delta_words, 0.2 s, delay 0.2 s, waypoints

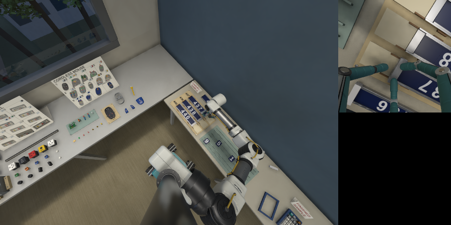R 334 1120 417, -1 100 2, -59 -2 81, 28, tips 0 -21 199, 19 8 198, -17 8 198. Base. Camera 1145, 0 93 37, 100 0 0

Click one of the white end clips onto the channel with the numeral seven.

R left 6 up 3 away 7 tipnear 1 open 12t500500500i502507505m492509505 B500500500
